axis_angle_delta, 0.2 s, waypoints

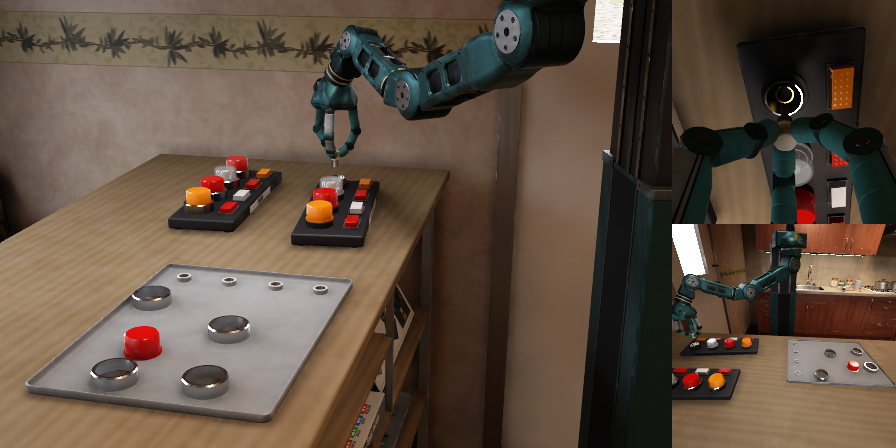R 365 -567 948, 0 1 -100, -71 71 1, 10, tips 0 -12 151, 12 7 151, -12 7 151. Base. Camera 390 1317 1405, -1 -95 -31, -100 2 -1

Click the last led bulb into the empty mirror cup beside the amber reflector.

position: -0.2 -1.0 -2.0; rotation: -0.57 -0.16 -0.81 1.2; gripper: 4.5; thumb: 0.0 3.6 -3.0; index: -4.3 -2.5 -4.7; middle: 4.2 -2.5 -4.7
base: 0.0 0.0 0.0
